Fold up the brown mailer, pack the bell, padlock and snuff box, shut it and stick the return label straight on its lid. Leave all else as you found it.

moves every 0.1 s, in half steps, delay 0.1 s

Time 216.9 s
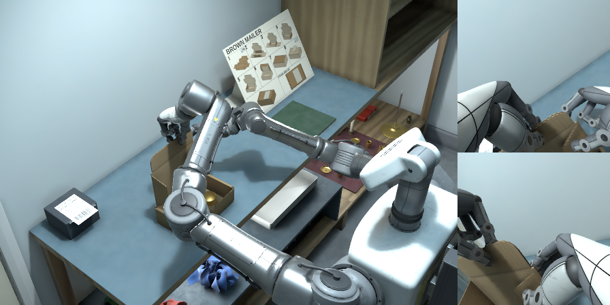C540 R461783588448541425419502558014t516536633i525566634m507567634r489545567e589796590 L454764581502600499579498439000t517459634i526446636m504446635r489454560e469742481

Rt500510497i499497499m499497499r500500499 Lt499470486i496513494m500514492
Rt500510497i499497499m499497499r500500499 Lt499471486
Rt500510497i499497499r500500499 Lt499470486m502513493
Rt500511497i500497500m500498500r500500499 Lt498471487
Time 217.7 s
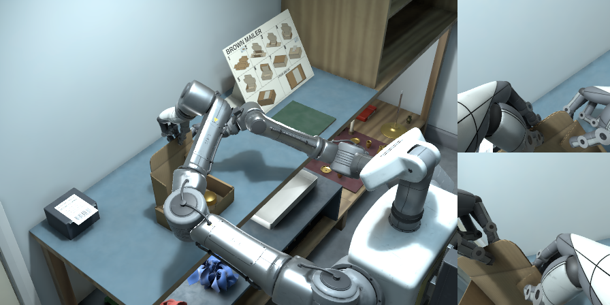C540 R461783588448541425419502558003t517541632i525561633m506561632r489545564e589796590 L454764581502600499579498439000t517458633i526445636m505445635r489454560e469742481

R496498501t501517494i499493498m500496499r500500499 Lt498471486m500514492
Rt502520492i499492497m500495498r500500499 Lt498471487m499515492
Rt501516494i499494498m500496498 Lt498471487m496516491
R502498498498500500500t500505498i500498499m500499499 Lt498471487
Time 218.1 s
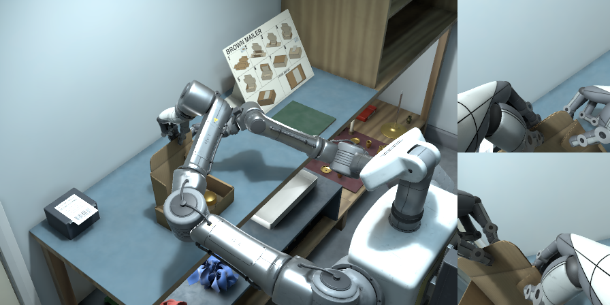C540 R461783589448541425419502558002t517541633i525560634m506559632r489546563e588796590 L454764581501600499579498439000t517458633i526445636m507445635r489454560e469742481

R505498497t500501500i500501500m500501500r500500501 Lt498471487m499515492
R507498495498502498500t500499500 Lt498471487
R509498493t500501500 Lt498471487
R511498494498500498500t500501500 Lt498471486m500514492
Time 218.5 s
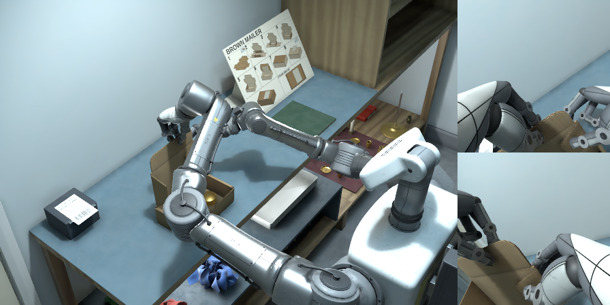C540 R462783588447540425419503559006t517539633i525562634m507562633r489546564e590796590 L454764581502600499579498439000t517459633i526446636m505445635r489454560e469742481

R514498500t500500499i500500499m500500499 Lt498471486
R533492532t499496499i499503499m499502499 Lt498471486
R555488567t498490500i500509500m500508500r500499503 Lt497471487
R564488576506496501500t497484500i500514500m500513500r500498505 Lt497471487m498515492
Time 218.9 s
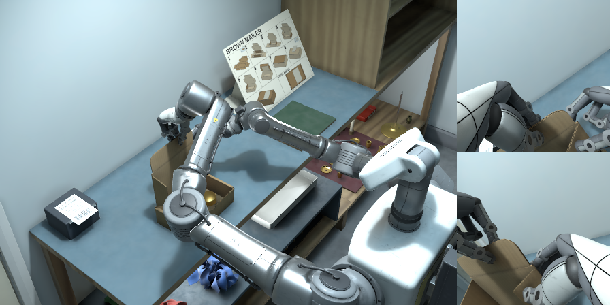C540 R466782592448540425419504559014t516536633i525566634m506566634r489546564e595795593 L454764581502600499579498439000t517458633i526445636m507445635r489454560e469742481

R557492559512494502500t499494501i501506501m500506501r500499505 Lt497471487
R540500527522488504500t499497501i501503501m500503501r500499504 Lt497471487
R528506503529484507500t500497501i500503501m500503501 Lt497471487
R523512486533482508500t499493501i500506501m500507501 Lt497471487m497515491
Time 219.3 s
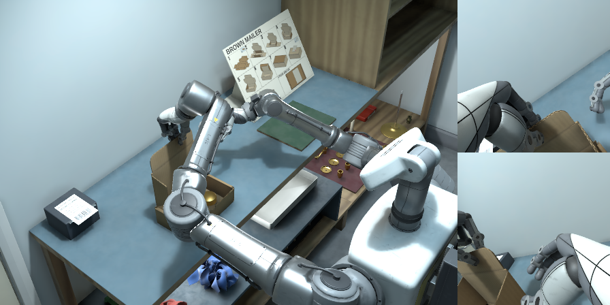C540 R477781602450546426416498555032t515527634i525576635m506575634r489544570e600792596 L454764581502600499579498439000t517458633i526445636m508445635r489454560e469742481

R525514482535484508500t500498500i500501500m500502500r500500501 Lt497471487
R526516480535482508500t500498500i500502500m500502500 Lt497471487
R525516482535482508500i500500499 Lt497471487
R524516480533482508500t499497500i500503500m500504500 Lt497471487
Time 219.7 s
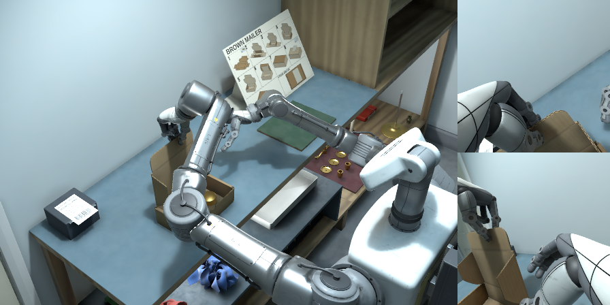C540 R483785599456562435411478539041t514522634i525580636m506580635r489543571e606793597 L454764581502600499579498439000t517458633i526446636m507446635r489454560e469742481

R524516480533482510500t500499500i500501500m500501500 Lt497471487
R524516480533482510500t500497500i500503500m500502500 Lt497471487
R526516480535482508500t500498500i500501500 Lt497471487
R526516480535482508500t500498500i500502500m500502500 Lt497471487
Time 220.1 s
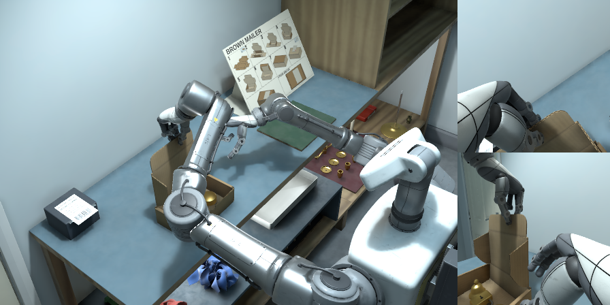C540 R488789596459574447409464521046t513520634i526582635m506582635r489543571e611795597 L454764581502600499579498439000t517458633i526446636m507446635r489454560e469742481

R526518480533482508500 Lt497471487
R526518478533482508500t500498500m500502500 Lt497471487
R524516478533482508500i500501500 Lt497471487
R526516480533482508500i500501500 Lt497471487
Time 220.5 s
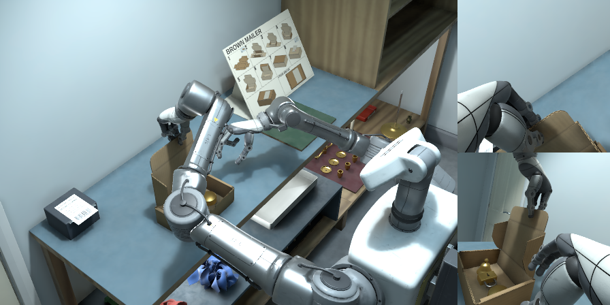C540 R493794593460583462410456499050t513518634i526584635m506584635r489543571e616796596 L454764581502600499579498439000t517458633i526446636m507446635r489454560e469742481

R526516480533484508500t500499500i500502500m500501500 Lt497471487
R522518477533484508500t500499500 Lt497472487
R515522474533482508500 Lt497472487
R499536461523486506500 Lt497472487
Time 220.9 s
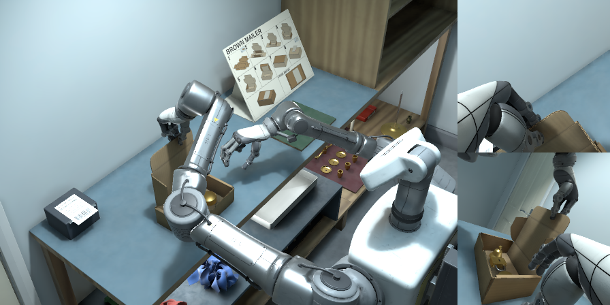C540 R498798589458588478414454478052t513517634i526585635m506585635r489543571e621796596 L454764581502600499579498439000t517459633i526446636m507446635r489454560e469742481

R484550451514492502500 Lt497472487
R484550463 Lt497472487
R493538484 Lt497472487
R501520496 Lt497472487
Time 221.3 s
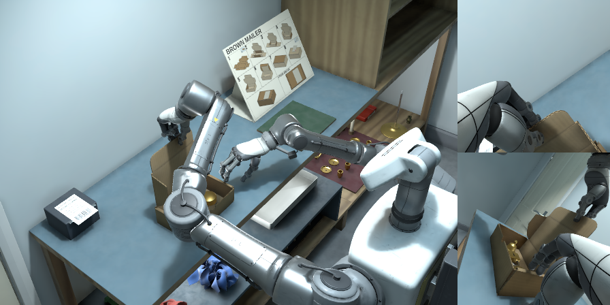C540 R496807582458589484417455469053t513516634i526586635m507586635r489543571e620802593 L454764581502600499579498439000t517459633i526446636m507446635r489454560e469742481

R500512498 Lt497472487
Ri500498500 Lt497472487
Rm501497501 Lt497472487
Ri500497500 L500510500502500502500t497472487
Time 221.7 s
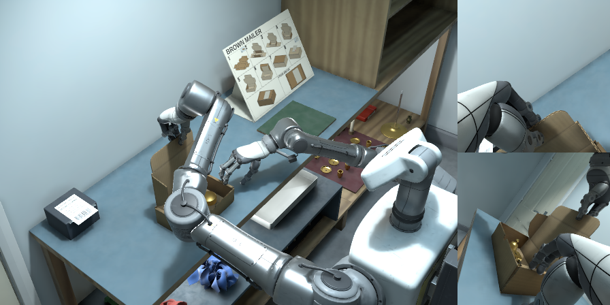C540 R496808582456588484417453469055t513516634i526587635m507587635r489543571e621802592 L454764581502600499579498439000t517459633i526446636m507446635r489454560e469742481

L500510498508500512500t497472487
Rm500497501 L500508498517500521500t497472487
Ri500497500m500496501 L500506498520500528500t497472487
L500506498521500528500t497472488
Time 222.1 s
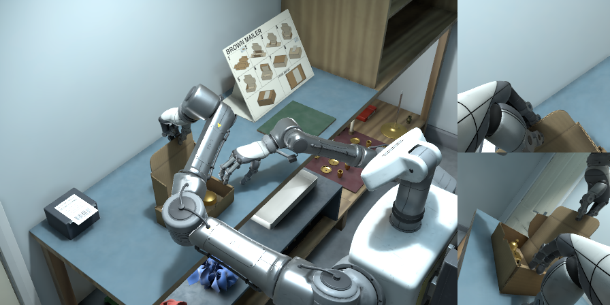C540 R496808582456588484417453469054t513516634i526587635m507587635r489543571e621802592 L453764581491599507579511440000t517458633i526445636m508445635r489454560e466745477

R500510498i500497500 L500506498521500528500t497472488
R500510498501500496500 L501506496523500528500t497473488m498516491e485528479
Ri499496500m500496501 L500506498523500528500t497473488
L500508498523500528500t497473488
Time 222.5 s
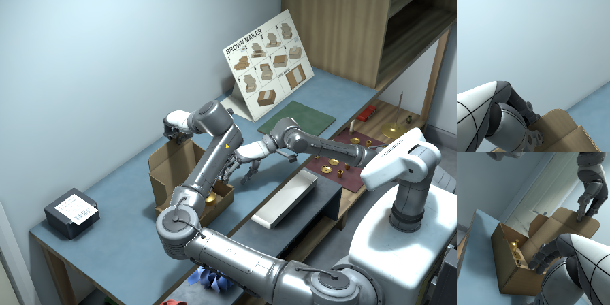C540 R496808582456588484417453469054t513516634i526586635m507587635r489543571e621803592 L453764582471593522574537444000t517458633i526445636m506445636r489454560e463751472

Rm499495501 L498510498523500530500t497473488m500515491
L498512498523500530500t496473488i495515494
L498516500523500530500t496473488e497536485
L496518499523500530500t496473488i495517493e498534487
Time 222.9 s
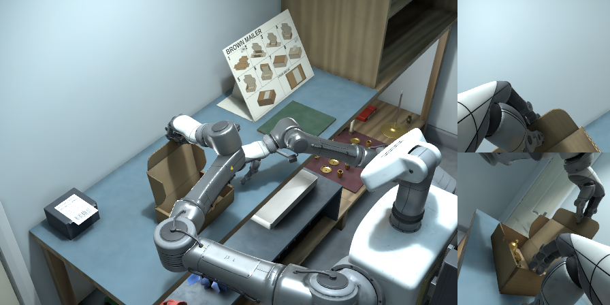C540 R496807582456588484418453469053t513516634i525586636m506586636r489543571e621803592 L452765582453580536564559451000t517458633i525443636m505445636r489454560e462758469

L496524499523500530500t496473488i496519492e500540488
Rm500496500 L494528499523500530500t496473488i497520491e503544492
L494536501523500530500t496473488e505546493
L496544501523500528500t495473488i496516493m500516490e509548495
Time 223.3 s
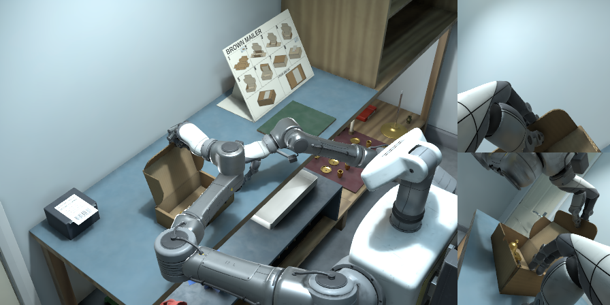C540 R496807582455588484418453469053t513516634i525585635m506586636r489543571e621803592 L452768583438562547549578462000t517458633i526445636m505445636r489454560e462765467

L498562498523500528500t495473488i496515494e513556496
Rm501496500 L501572496520500526500t495474488e515556497
L501556496512500514500t495475489i496516493
L500526498502500502500t495472488i495513495
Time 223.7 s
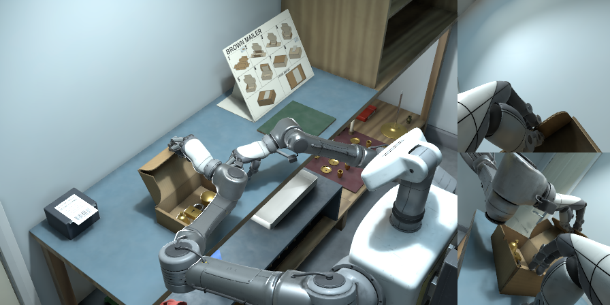C540 R496807582455588484418453469053t513516634i525585635m507586636r489543571e621803592 L451777583427541555533591475000t517460634i527445636m506444635r489454560e465774467

L503500496492500490500t495471487i495512495
L505484495483502481500t495471487
L505474493480502474500t495472487i495514494
Rm500495500 L505470493480500474500t497478492i497509497m500512494
